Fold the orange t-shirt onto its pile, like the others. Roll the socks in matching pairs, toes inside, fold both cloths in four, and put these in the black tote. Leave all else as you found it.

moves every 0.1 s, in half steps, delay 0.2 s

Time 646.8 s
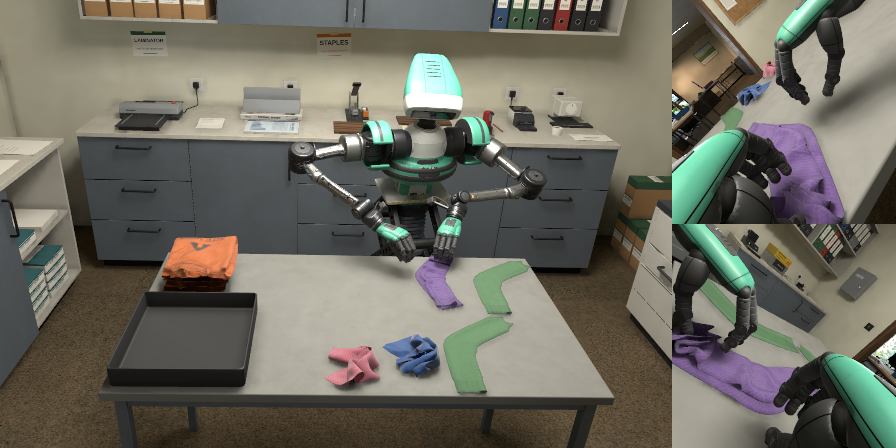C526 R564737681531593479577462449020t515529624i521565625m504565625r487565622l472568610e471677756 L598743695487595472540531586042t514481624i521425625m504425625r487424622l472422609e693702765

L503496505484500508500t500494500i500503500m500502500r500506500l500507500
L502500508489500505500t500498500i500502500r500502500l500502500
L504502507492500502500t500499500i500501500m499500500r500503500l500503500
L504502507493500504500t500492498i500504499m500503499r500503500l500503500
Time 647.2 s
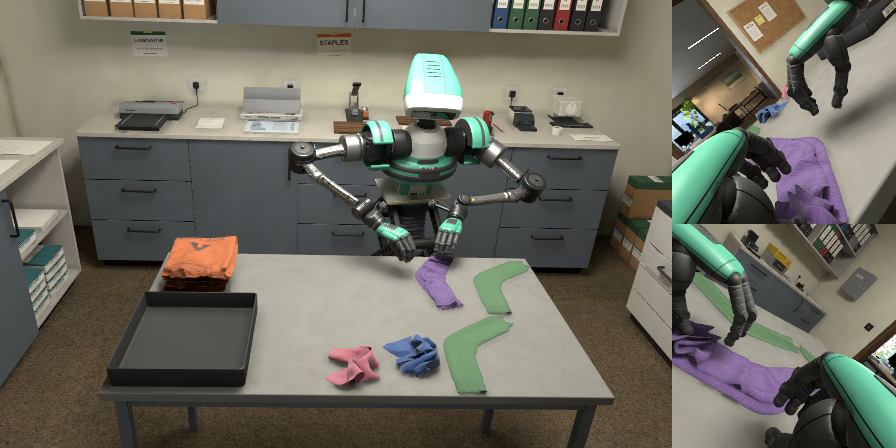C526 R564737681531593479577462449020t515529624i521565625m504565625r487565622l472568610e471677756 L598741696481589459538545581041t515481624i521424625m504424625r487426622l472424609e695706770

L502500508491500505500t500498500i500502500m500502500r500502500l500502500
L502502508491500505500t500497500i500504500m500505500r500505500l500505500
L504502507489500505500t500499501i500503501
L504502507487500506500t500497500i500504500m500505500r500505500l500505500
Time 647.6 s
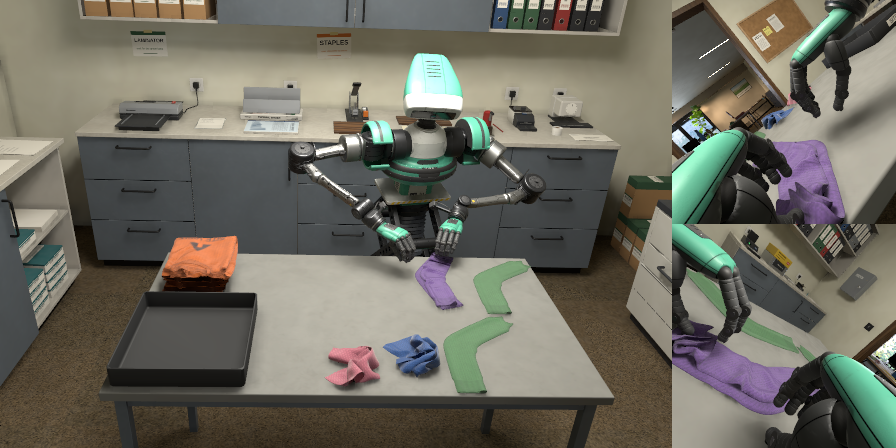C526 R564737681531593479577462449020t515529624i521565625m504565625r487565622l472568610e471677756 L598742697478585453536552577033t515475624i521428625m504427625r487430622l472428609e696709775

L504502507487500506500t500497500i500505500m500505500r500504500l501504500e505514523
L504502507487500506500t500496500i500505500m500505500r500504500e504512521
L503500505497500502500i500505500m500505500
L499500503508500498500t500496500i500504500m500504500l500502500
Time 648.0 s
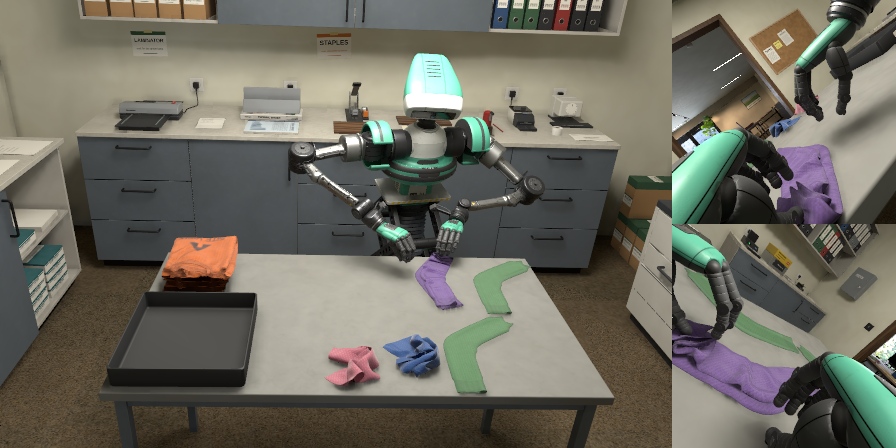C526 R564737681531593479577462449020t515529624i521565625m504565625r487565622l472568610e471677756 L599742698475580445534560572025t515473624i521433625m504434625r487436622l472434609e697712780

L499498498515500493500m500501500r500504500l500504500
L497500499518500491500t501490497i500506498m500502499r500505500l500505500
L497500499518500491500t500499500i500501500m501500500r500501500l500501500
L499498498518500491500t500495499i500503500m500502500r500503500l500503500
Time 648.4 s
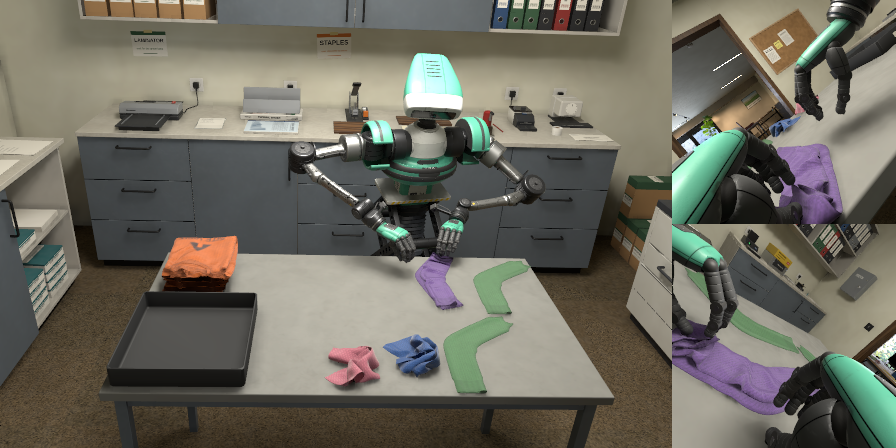C526 R564737681531593479577462449020t515529624i521565625m504565625r487565622l472568610e471677756 L599742699477583450535555576016t515469624i521438625m504437625r487439622l473437609e697709776

L499498498520500490500t499504502i500499501m500501501r500498500l500499500
L499498498522500489500t500499500i500501500r500502500l500502500
L499500498523500491500t500492498i500504499m500503499r500503500l500503500
L498500497523500491500t500499500i500501500m500501500r500502500l500501500
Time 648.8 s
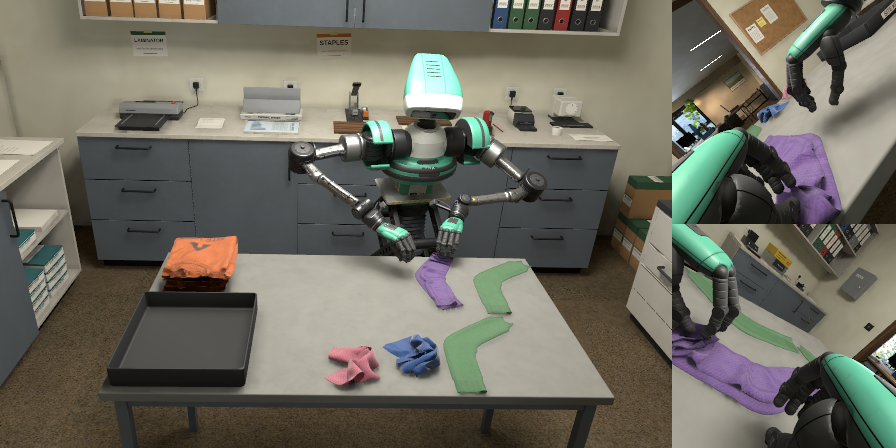C526 R564737681531593479577462449020t515529624i521565625m504565625r487565622l472568610e471677756 L599742699482590461538543582010t515465623i521441625m504439625r487442622l473440609e696705772

L498498497523500488500t500497499i500502499m500501499r501503500l500503500
L500498496525500487500t500504502i500499501m500501501r500498500l500498500
L498498497528500488500t500499500i500501500m500501500r500502500l500502500
L498500497528500488500t500495499i500503500m500501500l500502500e478468464
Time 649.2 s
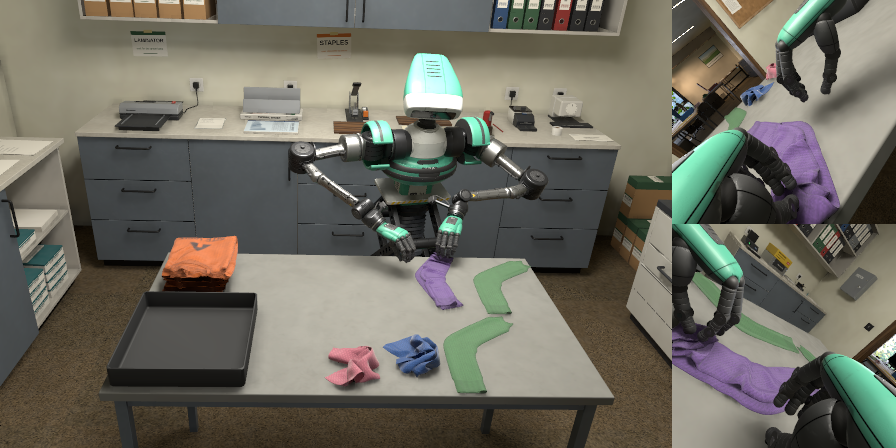C526 R564737681531593479577462449020t515529624i521565625m504565625r487565622l472568610e471677756 L599743699490597479541523588005t515462623i521443624m504441625r488444622l472442609e692698763

L498500497528500488500t500501500i500499500r500498500l500498500
L500500496528500488500
L497498495528500488500
L497500495529500487500t500502501
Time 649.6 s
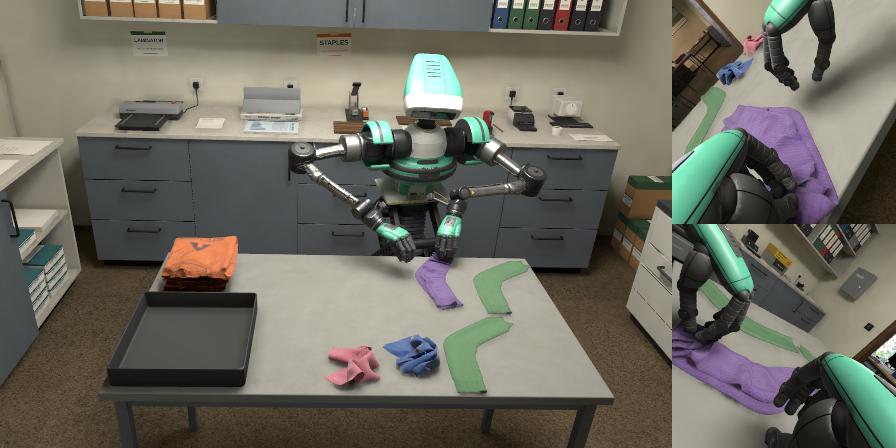C526 R564737681531593479577462449020t515529624i521565625m504565625r487565622l472568610e471677756 L599743699500600499542501591004t515461623i521443625m504442625r487443622l472441609e687693756

L498502497529500487500
L498502497527500486500
L498502497527500486500
L498502497528500488500t500501500m500499500r500499500l500499500
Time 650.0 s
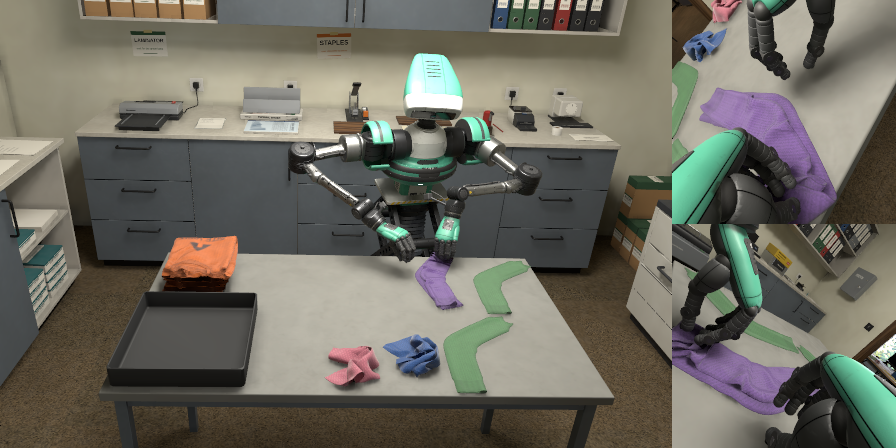C526 R564737681531593479577462449020t515529624i521565625m504565625r487565622l472568610e471677756 L599743699509597521541477588008t515465624i521441625m504442625r487441622l472439609e679690750

L498502497526500489500
L498502497523502488500i500499500
L499502498515500493500
L500500500505500497500
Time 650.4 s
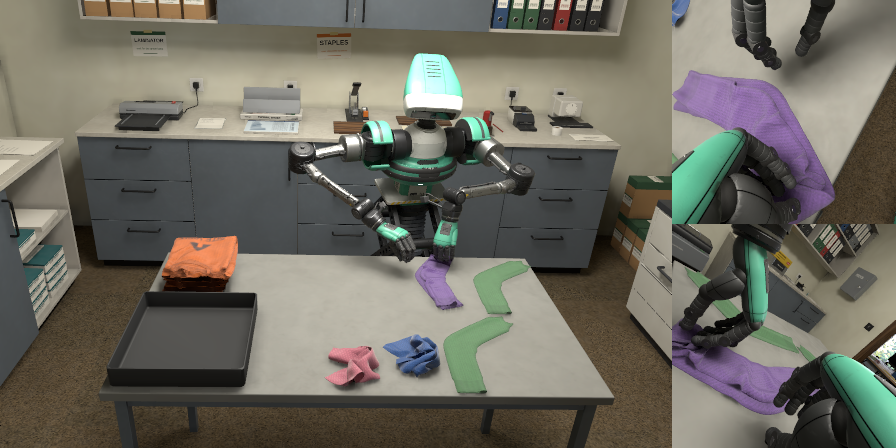C526 R564737681531593479577462449020t515529624i521565625m504565625r487565622l472568610e471677756 L599744699518590539538457582009t515465625i521442625m504441625r487440622l472438609e670688746

hold
hold
L501500502508500498500t500499500r500501500l500501500
L501502502515500493500t500501500i500499500m500499500r500499500l500499500
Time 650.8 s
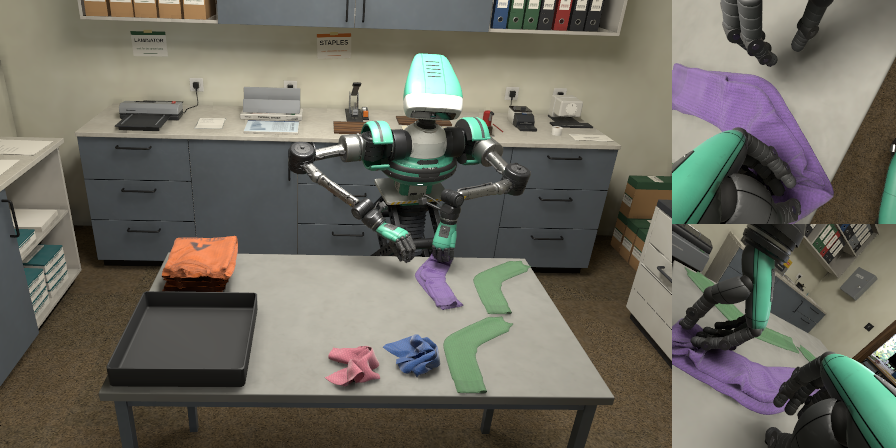C526 R564737681531593479577462449020t515529624i521565625m504565625r487565622l472568610e471677756 L599744699521588543537452579010t515466625i521441625m504441625r487440622l472438609e669688745

L499500503513500494500
L501500502509500495500t500503500i500498500m500497500r500497500l500497500
L501500502505500497500i500498500
L502502503503500498500t500502500i500498500r500498500l500498500
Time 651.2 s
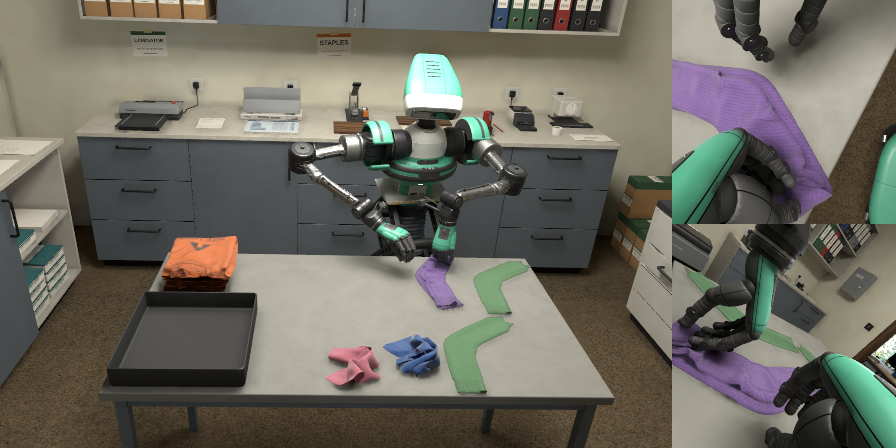C526 R564737681531593479577462449020t515529624i521565625m504565625r487565622l472568610e471677756 L599744700524583550535444575011t515466625i521440625m504440625r487440622l472437609e665688744

L505500509500500500500
L508500516495500503500t500501500i500499500r500499500l500499500
L510500520491500505500e536496513
L511500522490500504500t500501500i500498501m500499501r500499500l500499500
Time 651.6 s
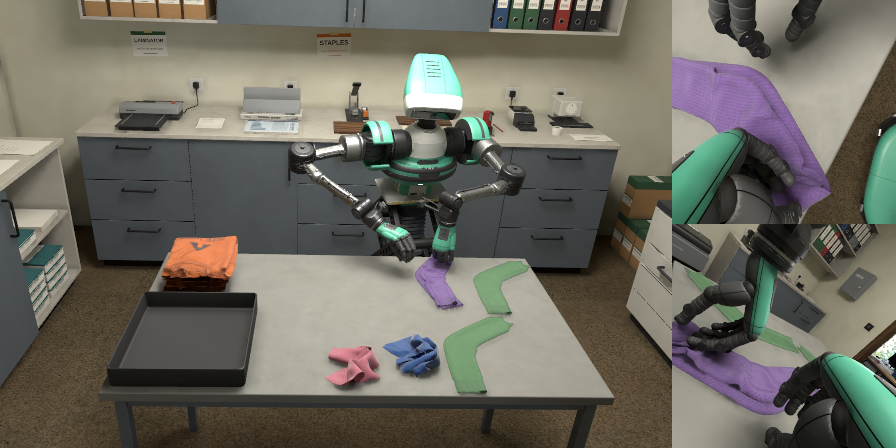C526 R564737681531593479577462449020t515529624i521565625m504565625r487565622l472568610e471677756 L600744701524582551535443574016t515469625i521438625m504438625r487437622l472435609e667688744

L511498522490500504500
L508500521493500504500t500501500i500498500m500499500r500499500l500499500
L510500520493500504500
L508500521493500504500t500501500m500499500r500499500l500499500
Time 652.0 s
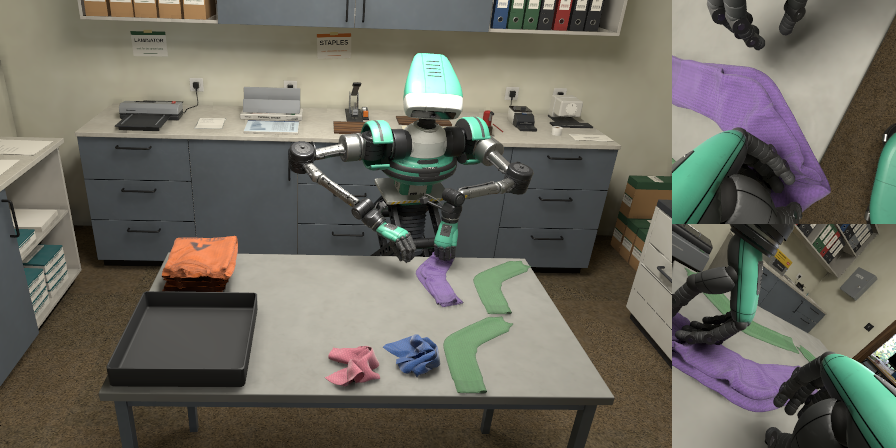C526 R564737681531593479577462449020t515529624i521565625m504565625r487565622l472568610e471677756 L602744705522586545536450578018t515469625i521436626m504437626r487436622l472434609e674688747

L508500521493500504500i500499500m500499500
L510500520490500504500t500502500i500498500m500498500r500498500l500499500
L507500515485500507500
L505500511480500510500t500502500i500497500m500498500r500498500l500498500
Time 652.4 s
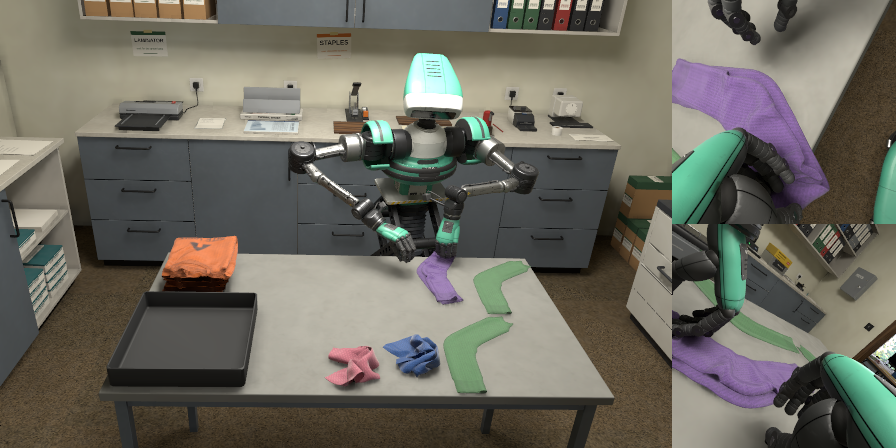C526 R564737681531593479577462449020t515529624i521565625m504565625r487565622l472568610e471677756 L604744709519589541538455581019t515470625i521436625m504436625r487435622l472433609e678688750

L505502509477500512500
L504502507476500510500t501502500m500498500r500498500l500497500
L502502508478500511500
L502502508480500510500t500503500i500498500m500497500r500498500l500498500
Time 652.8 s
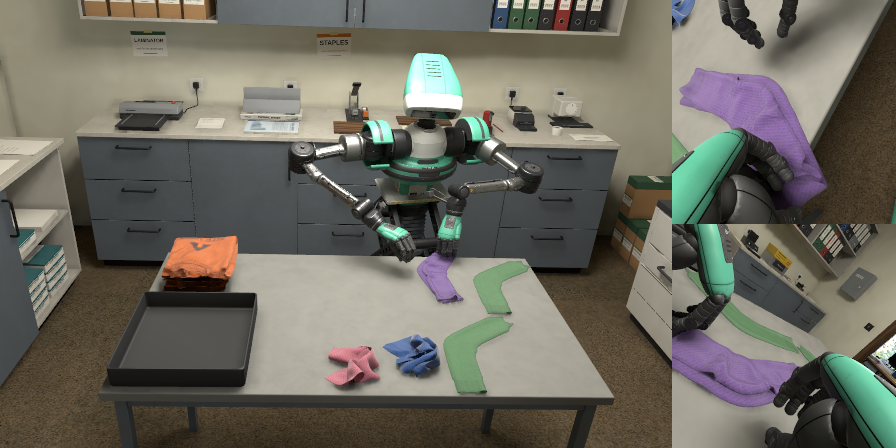C526 R564737681531593479577462449020t515529624i521565625m504565625r487565622l472568610e471677756 L605745711512596526541471587024t514472625i521433625m504434625r487433622l472431609e687690756

L502502508480500510500t500502500
L502502508482500509500t500502500i500497500m500497500r500498500l500498500
L504504507484500508500t500502500r500498500l500498500
L504504507485498507500t500503500i500498500m500498500r500497500l500497500
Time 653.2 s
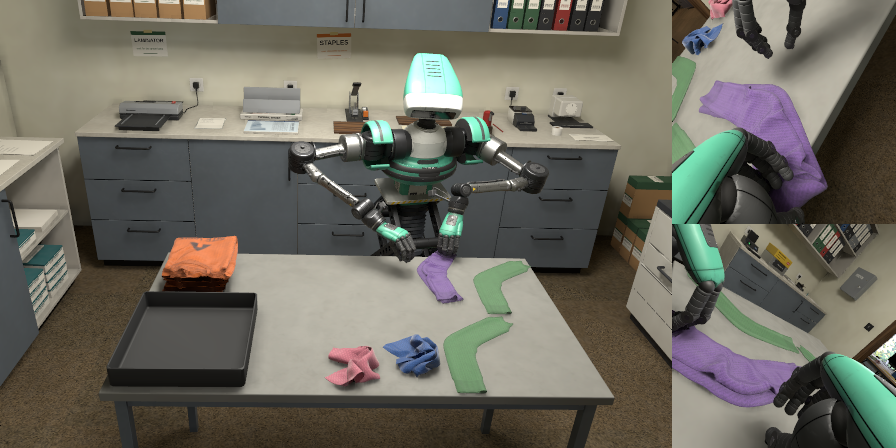C526 R564737681531593479577462449020t515529624i521565625m504565625r487565622l472568610e471677756 L605745712506599513542486590028t515475625i521431625m504432625r487431622l472429609e692692760

L503504505485498507500i500498500m500498500
L503504505485500507500t500503500i500497500m500498500r500498500l500497500
L502504508487500506500t500503500i500496500m500497500r500498500e516504518
L502502508487500506500
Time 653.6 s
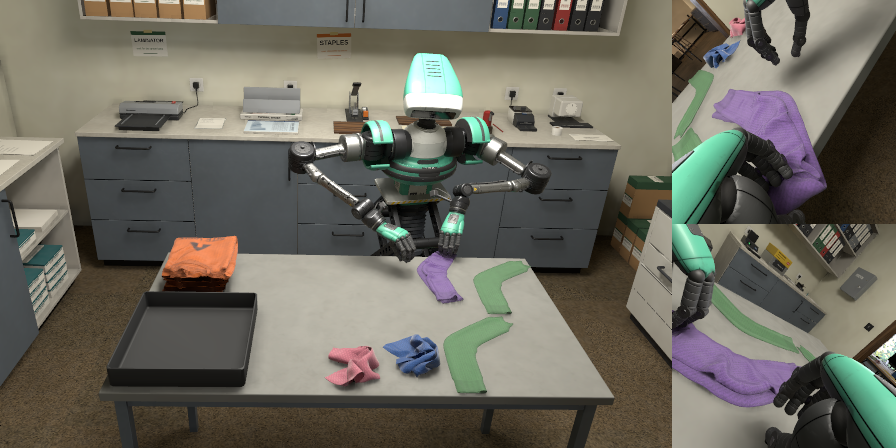C526 R564737681531593479577462449020t515529624i521565625m504565625r487565622l472568610e471677756 L606746712500600499542501591034t515478624i521429625m504429625r487428622l472426609e697695766

L502504503482500509500
L502506503478500511500i500499501
L502508503476500510500i500500501
L502508503474500511500i500501500
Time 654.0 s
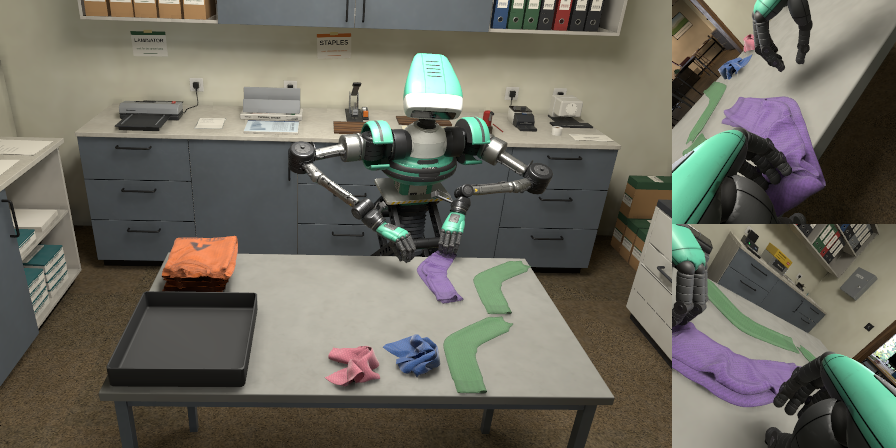C526 R564737681531593479577462449020t515529624i521565625m504565625r487565622l472568610e471677756 L606747713494599487542514590039t515480624i521425625m504426625r487426622l472425609e700697771

L502508503475500513500
L502508503477500512500r500499500l500499500
L502508503476500510500
L501508502476500510500t500501500i500499500m500498500r500498500l500498500
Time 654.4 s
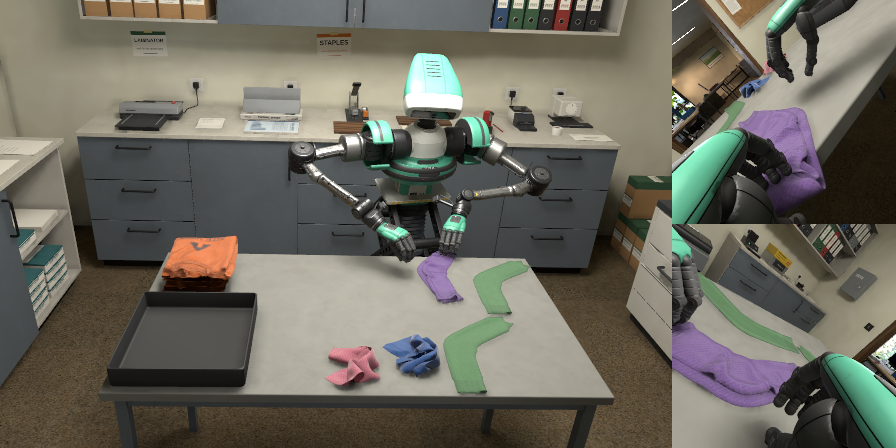C526 R564737681531593479577462449020t515529624i521565625m504565625r487565622l472568610e471677756 L606748713486594470540534585039t515480624i521426625m504426625r487426622l472424609e703703780

L501508502476500510500
L501508502477500512500t500499500i500501500m501500500r500502500l500502500
L501506502480500510500t501494499i500503500m500502500r500506500l500506500e501520528
L499504498482500509500t500497500i500502500r500503500l500501500
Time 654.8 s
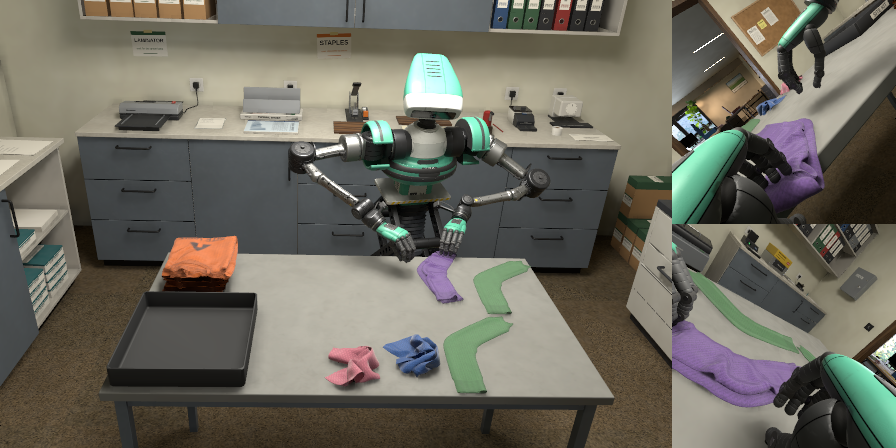C526 R564737681531593479577462449020t515529624i521565625m504565625r487565622l472568610e471677756 L606750713479586454537551578041t515481624i521425625m504425625r487425622l472423610e704709788

L499504494480498510500t500497500m500501500r500504500l501503500
L499502494480498510500t501491498i500505499m500502499r500503500l501503500
L500502496477500509500t500498500i500504500m500504500r500502500l500503500
L501504497476500510500t500495499i500503500m500502500r500502500l500503500
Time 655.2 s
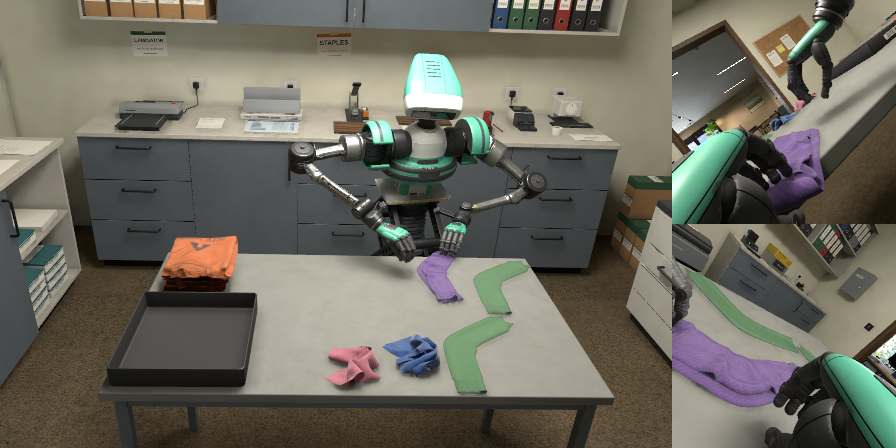C526 R564737681531593479577462449020t515529624i521565625m504565625r487565622l472568610e471677756 L605750712473577442532564570035t515477624i521427625m504427625r487430622l472427610e702714793

L501506497474500511500t501486496i500508498m500504499r500502500l500503500e486524520
L498504497474500511500t502474491i499514496m500507498r500503500
L497502499484500508500m500507498r500503500l500503500
Lt501490497i500508498r500503500l500503500
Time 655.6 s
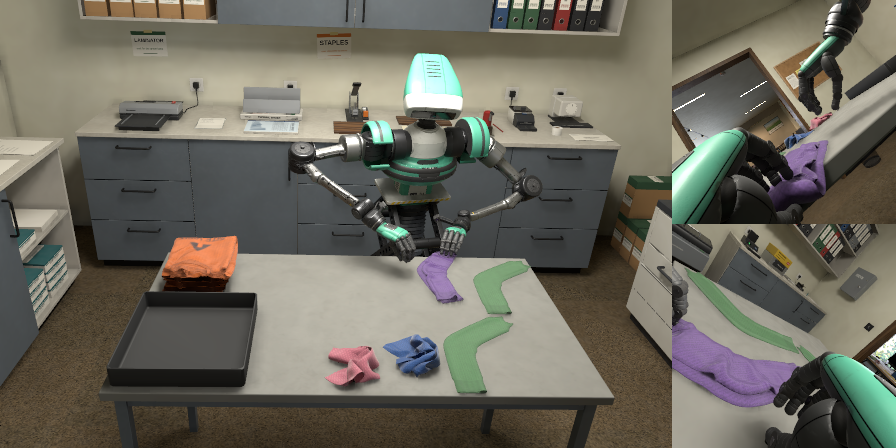C526 R564737681531593479577462449020t515529624i521565625m504565625r487565622l472568610e471677756 L605751711468565431527576559023t516469623i521433625m504430625r487432622l473430610e701718797

Lt500498500i500506499m500502500r500503500l500503500
Lt500502502i500505500m500501501r500503500l500503500
Lt499504502i500503500r500503500
Lt499504502r500503499l500503500
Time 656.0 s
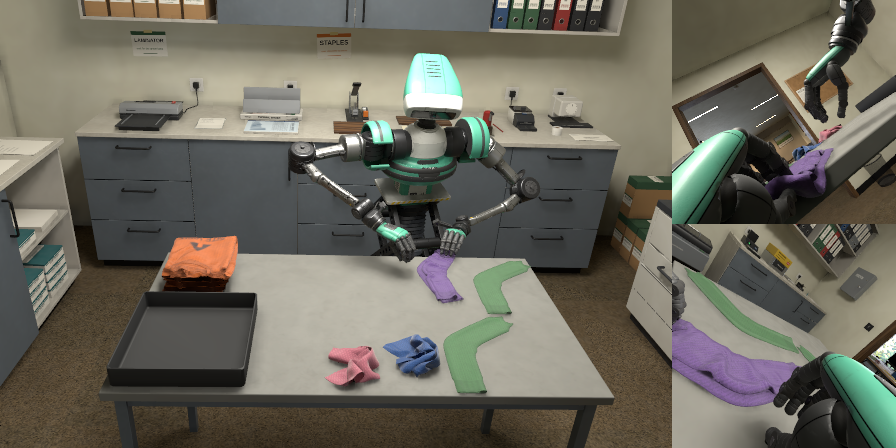C526 R564737681531593479577462449020t515529624i521565625m504565625r487565622l472568610e471677756 L605751711466558426524581553006t516457620i521436624m504435623r487436622l472434610e700719798

Lt499503501i500502500r501503499
Lt500503501i500501500
Lt500503501r500502500l500501500
Lt500503501m500500501r500502500
Li500499501
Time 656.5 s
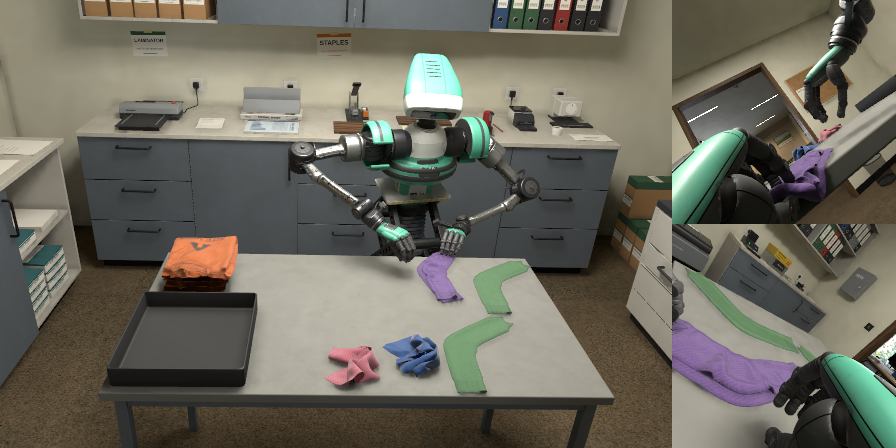C526 R564737681531593479577462449020t515529624i521565625m504565625r487565622l472568610e471677756 L605751711466558427525581553012t515464623i521438625m504436624r488439622l472438610e700719798

Lt500502500
Lr500502500l500501500
Li500501500
Lt500500501
L499498498502500499500t500501501i500500499r500500499l500499500
L499496498505500497500t500502501i500501500r500498499l500496500
L502494499507500496500i500501500m500502500r500496499l500496500
L500492500510500496500t500499500i500502500m500503500r500499500l500499500
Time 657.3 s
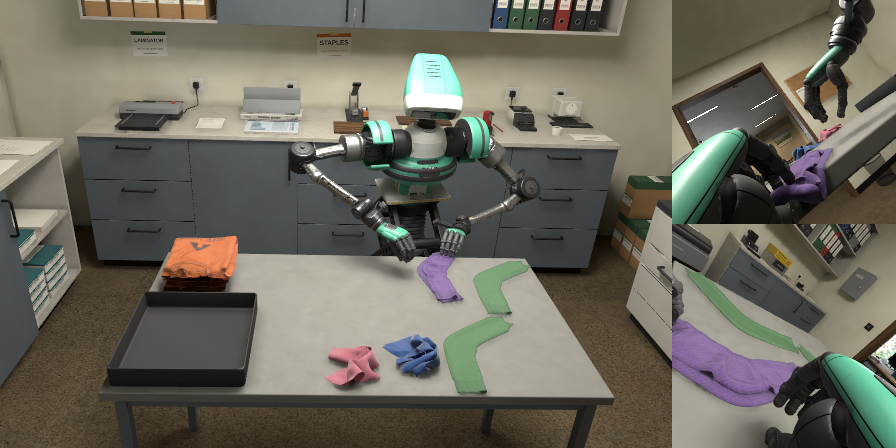C526 R564737681531593479577462449020t515529624i521565625m504565625r487565622l472568610e471677756 L605750711466559427525581553016t515468624i521437625m504436625r487440622l472439610e700719798

L499492498511500495500t500495499m500501500r500504500l500504500
L499492498511500495500t501488497i500505499m500502499r500506500
Lt501485496i500507498m500503499l500504500
Lt501490497i500505498
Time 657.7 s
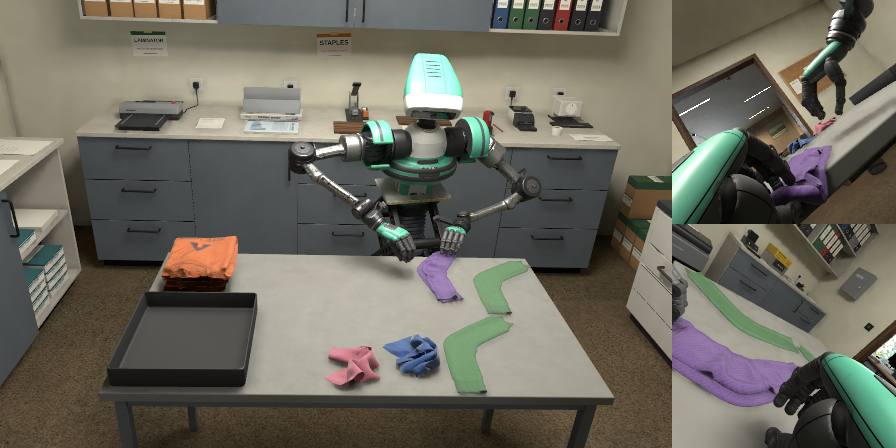C526 R564737681531593479577462449020t515529624i521565625m504565625r487565622l472568610e471677756 L605749711468566432528575560013t515466624i521439625m504437625r487439621l472438610e701717796

Lt500495499i499504499r500502500
Lt500498499i499503499l500501500
Lt499500500i500503500m500501500
Lt500501500
Lt500501501i500502500m501500500
Lr500501500l500501500
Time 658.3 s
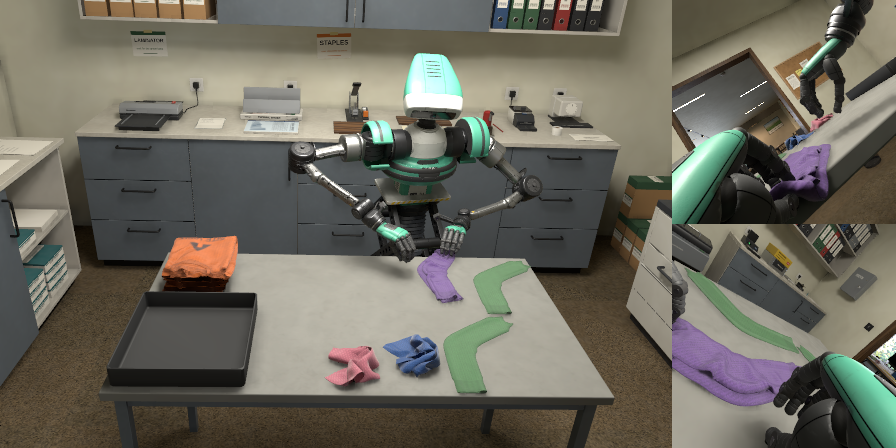C526 R564737681531593479577462449020t515529624i521565625m504565625r487565622l472568610e471677756 L605749711469567433528574561007t515462623i521440626m504439625r487443622l472442610e701717796

hold
Lt500499500m499500500r500502500l500501500
hold
Ll500501500
hold
Lt499500500m500501500
Lr500499500l500498500
Lt500499500i500503500m500504500r500498500
Lt501493498i500504499m500501500r500501500l501500500
Lt501486496i500508498m501502499l500502500
Lt501483494i500509496m501503498r501503500
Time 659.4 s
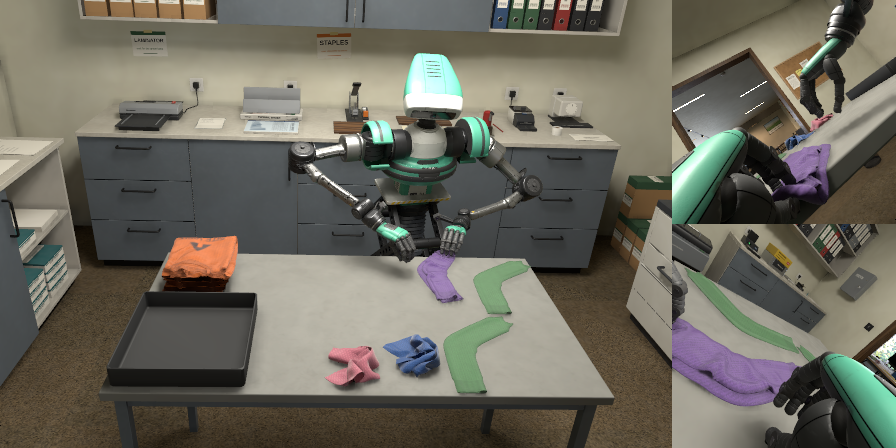C526 R564737681531593479577462449020t515529624i521565625m504565625r487565622l472568610e471677756 L605749711469567433528574561008t515464625i521441626m504441625r487443622l472442610e701717796

L501502502t502478491i499513495m500506498
Lt503473487i499517493m500508497
Lt503473487
Li499518493l501501500
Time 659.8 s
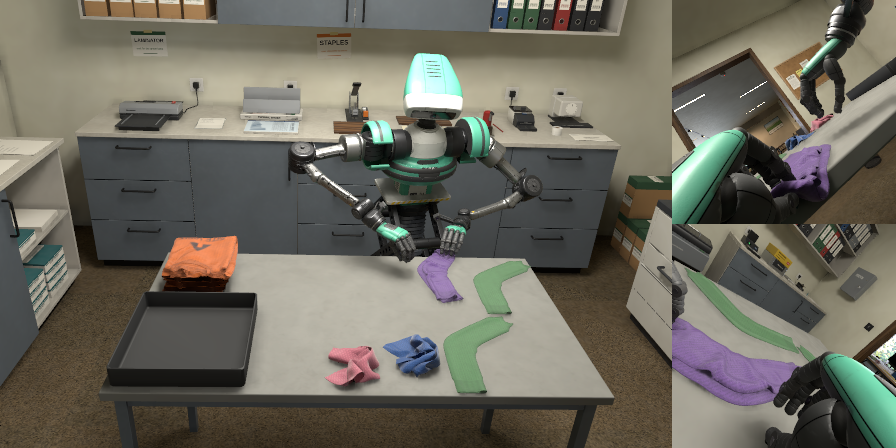C526 R564737681531593479577462449020t515529624i521565625m504565625r487565622l472568610e471677756 L605749711469567433528574561004t516459623i521441626m504441625r488445622l472444610e701717796

L500502500
Lt503473487r500502499
Li497519493
hold
Lt503473486m501508496l500501500
L501498497503500498500t503473486i499520492
L500492496509500495500r500502500
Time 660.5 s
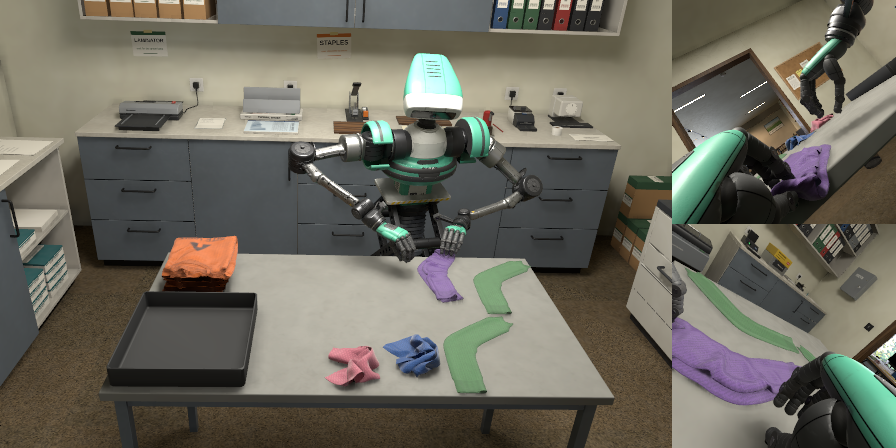C526 R564737681531593479577462449020t515529624i521565625m504565625r487565622l472568610e471677756 L605749711468567432528575561002t516458623i521440626m504441625r488446622l473445610e701717796

L499484494516500492500m500508497
L496476493524500490500
L495472491528500488500
L494476490529500487500
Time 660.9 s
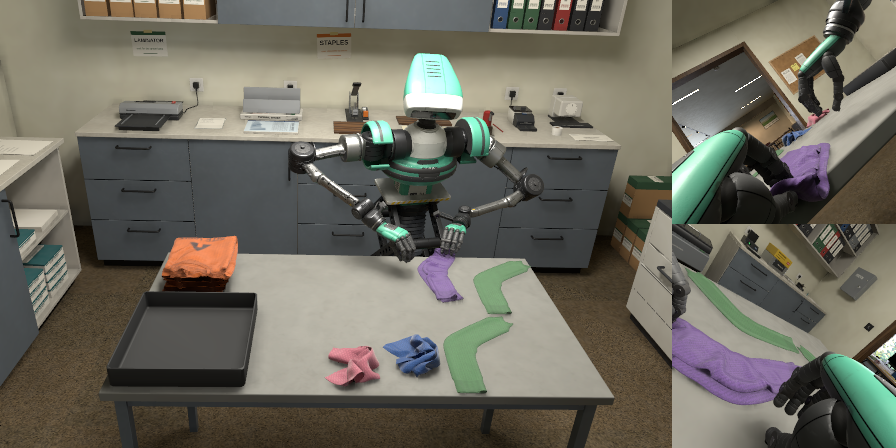C526 R564737681531593479577462449020t515529624i521565625m504565625r487565622l472568610e471677756 L605747710471572437530570565002t515458623i520440626m504442625r488447622l473446610e702715794

L495482491529500487500
L493484493529502487500
L494486490529502487500
L493488488531500486500
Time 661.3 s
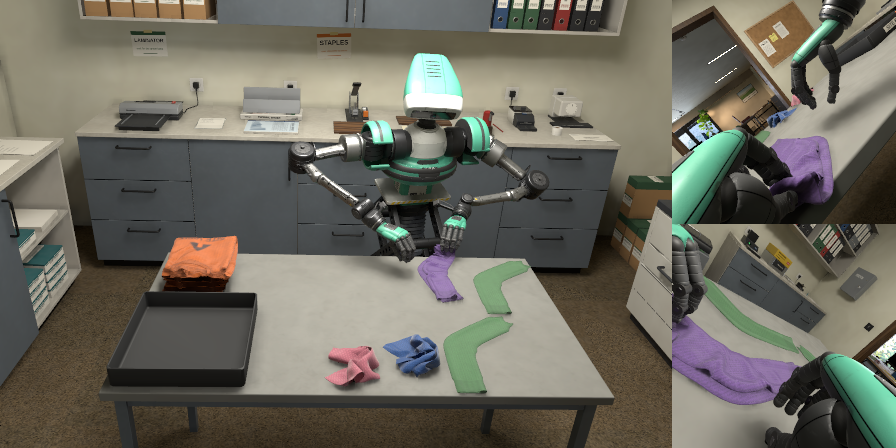C526 R564737681531593479577462449020t515529624i521565625m504565625r487565622l472568610e471677756 L604743708480587455537549579002t516457623i520440626m504442625r488448622l473446610e702705780

L493488488531500486500
L493490488529500487500
L495490489529500487500e478464453
L495492489529500487500e475464455
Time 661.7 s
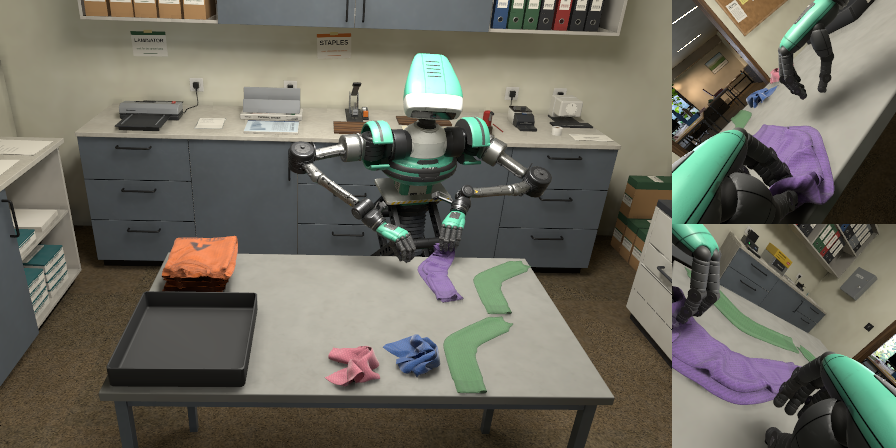C526 R564737681531593479577462449020t515529624i521565625m504565625r487565622l472568610e471677756 L603741707489596476541527587001t516457623i520440626m504442625r488448622l473446610e698698769

L494494487529500487500e471470457
L493496488529500487500e468476459
L493500488529500487500e464480461
L493500485528500488500
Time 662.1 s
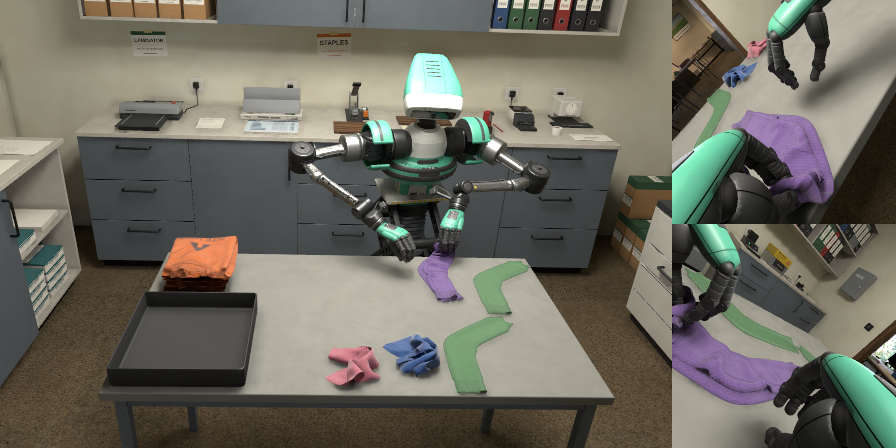C526 R564737681531593479577462449020t515529624i521565625m504565625r487565622l472568610e471677756 L602739705499600497542503590001t516457623i520440626m504442625r488448622l473446610e692692760

L493500485528500488500
L494502487528500488500
L493504488529500487500
L494504487528500485500
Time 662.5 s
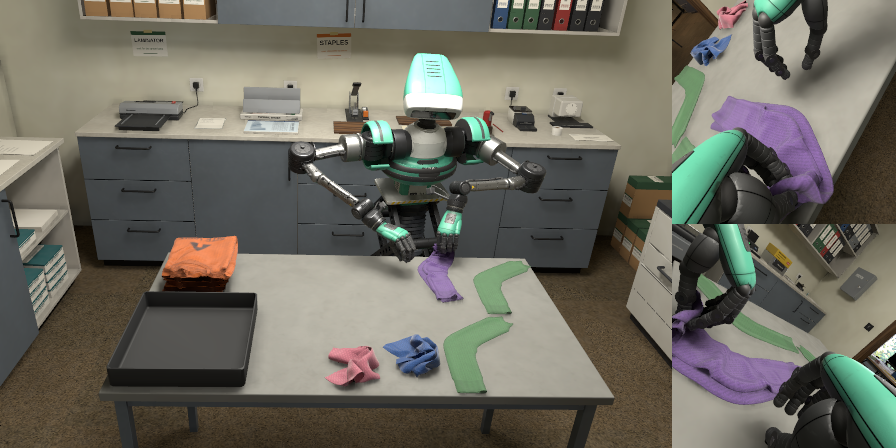C526 R564737681531593479577462449020t515529624i521565625m504565625r487565622l472568610e471677756 L601740703507599516542483589001t516457623i520440626m504442625r488448622l473446610e685689754

L494506487527500486500
L494508487528500488500
L494510490528500488500
L494514490527500486500
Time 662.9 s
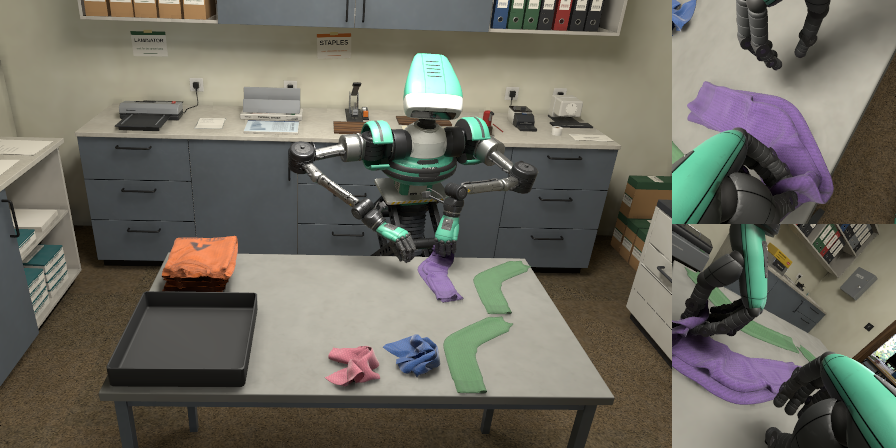C526 R564737681531593479577462449020t515529624i521565625m504565625r487565622l472568610e471677756 L600741701518591538539457582001t516458623i520440626m504442625r488448622l473446610e672687746

L496518490525500487500
L498514492520500490500
L498510497511500495500
L500504500503500498500
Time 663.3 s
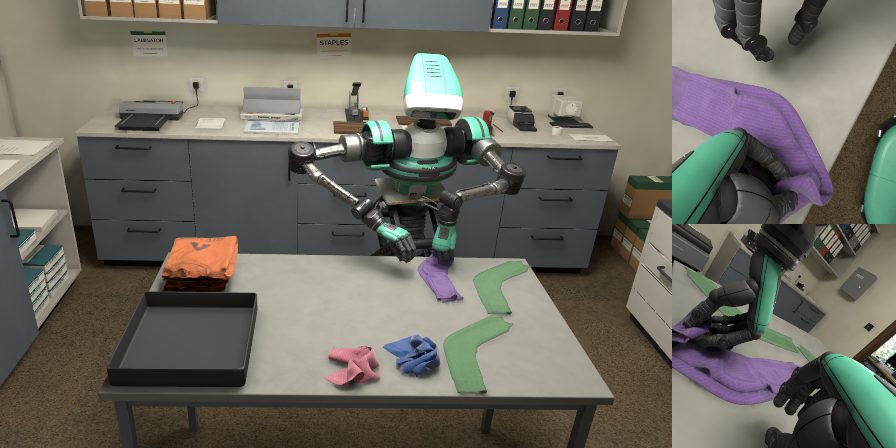C526 R564737681531593479578462449020t515529624i521565625m504565625r487565622l472568610e471677756 L600743699525580554534440573001t516457623i520440626m504442625r488448622l473446610e663687743

hold
hold
hold
L499498498493500504500t503475488i500518493r500499500l500499500
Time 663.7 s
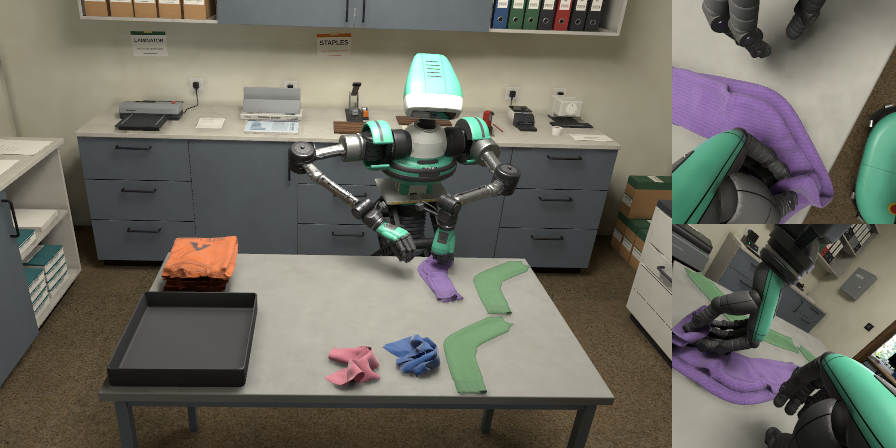C526 R564737681531593479577462449020t515529624i521565625m504565625r487565622l472568610e471677756 L599744699527577558533436570001t516457623i520440626m504442625r488448622l473446610e659687742

L498498497485500507500t501487494i501512496m500504498r500497500l499497500
L497498495484500508500t500504500i501501499m500497500r500492500l499492500
L497496495484500508500t499507501m500499500r500494500l500495500
L497496495482500509500t499513501i500495499m500493500r500492500l501493500
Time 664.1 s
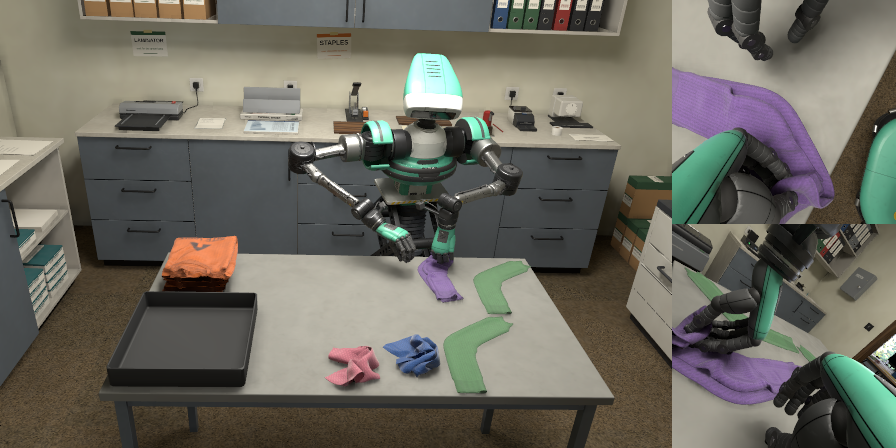C526 R564737681531593479577462449020t515529624i521565625m504565625r487565622l472568610e471677756 L599744698525581553534442574002t516458623i521440626m504442625r488446622l472444610e663688743

L498498497478500511500t499509501i500498500m500498500r500497500l500497500e537496510
L501498497478498511500t500511500i500493500m500494500r500493500l500493500
L501498497480500510500t500503500i500497500m500498500r500497500l500496500
L498498497482500509500t500505500i500493500m500493500r500492500l500492500
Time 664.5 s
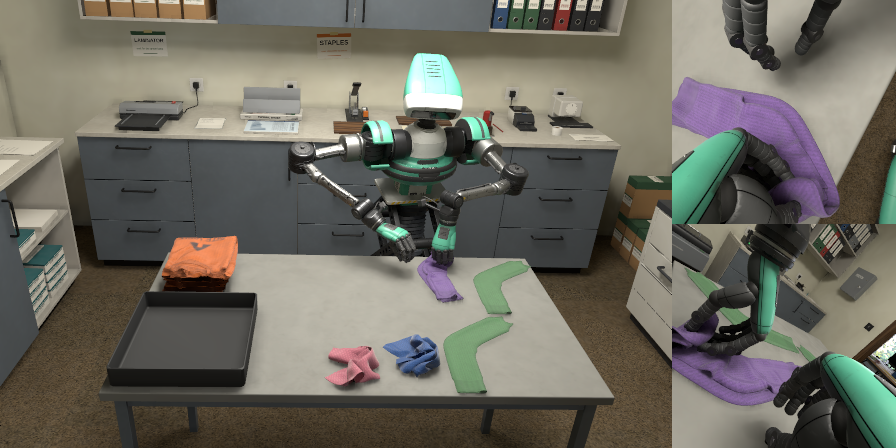C526 R564737681531593480577462449020t515529624i521565625m504565625r487565622l472568610e471677756 L598744697519590540538456581018t515470624i521438625m504437625r488438622l472437610e670687745

L497498495485500507500t500501500i500498500m500497500r500497500l500497500
L497498495487500506500t500505500i500494500m500494500r500493500l500493500
L498500497489500505500
L499500498493500504500
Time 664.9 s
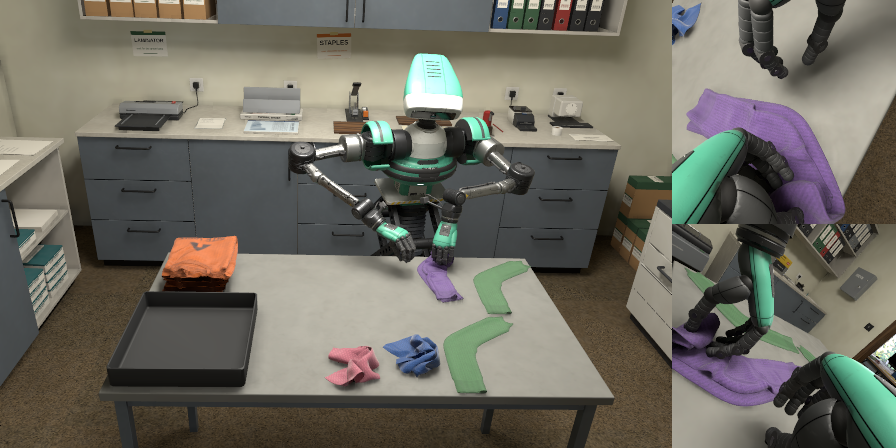C526 R564737681531593479577462449020t515529624i521565625m504565625r487565622l472568610e471677756 L598744695513595529540468586028t515475624i521432625m504431625r488431622l472430610e674688747

hold
hold
hold
L502498503489500505500r500501500l500501500
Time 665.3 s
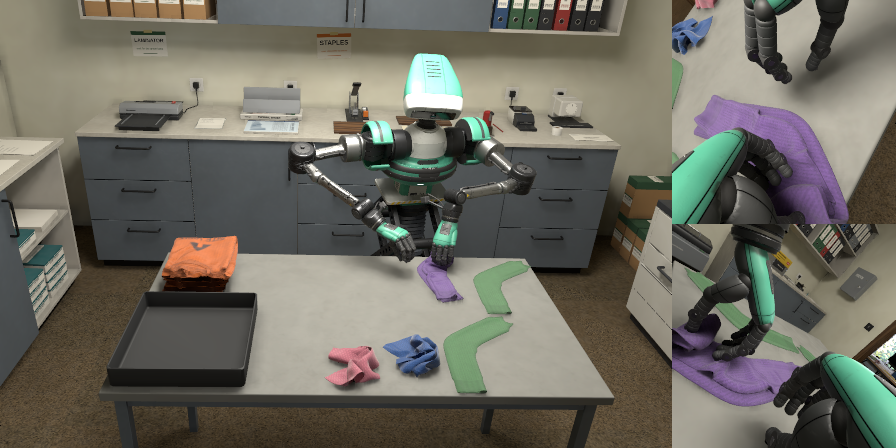C526 R564737681531593479577462449020t515529624i521565625m504565625r487565622l472568610e471677756 L597744695511596524541473587035t515478624i521428625m504428625r488427622l472425610e675689748

L503494505479500508500i500501500
L503492505474500511500
L503492505474500511500
L503494505475500513500t500499500
